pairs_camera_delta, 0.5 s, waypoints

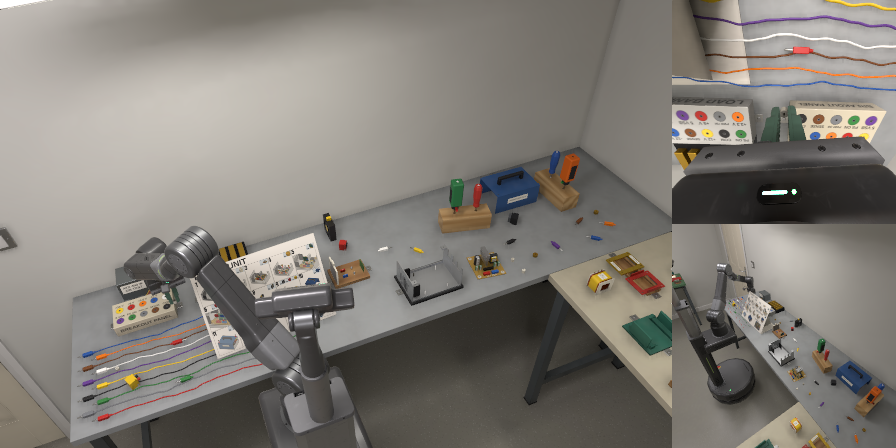R -543 251 1783, 7 73 68, -89 35 -29, 11. Base. Camera 1470, -8 -74 -67

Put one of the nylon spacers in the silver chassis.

position x=+128 y=-118 z=-53 rotation rx=-1.1 ry=-9.9 rz=-9.4 grip=-11 | base forward=+0 left=+0 turn_left=+0.0
